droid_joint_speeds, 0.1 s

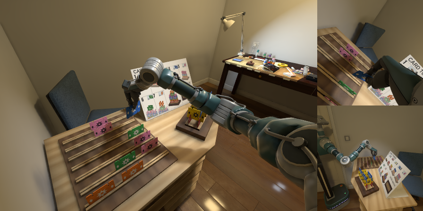R joints 28 60 -6 100 45 -85 29, 552 -439 170, 2 -1 -100, 94 -35 3, 0, tips 14 38 125, 23 49 125, 7 51 125, -10 42 56, -22 42 51. Torso joints 664. Base. Camera 253 30 544, 29 -78 -56, -93 -36 2

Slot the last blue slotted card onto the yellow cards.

[-1.38, 0.46, 1.27, 0.28, 0.58, 0.31, -0.27, 1.00, 0.000, 0.000, 0.000, 0.000, 0.000, 0.000, 0.000, 0.000, 0.000, 0.000, 0.000, 0.000, 0.000, 0.000, 0.000, 0.000, 0.000, 0.000, 0.00]
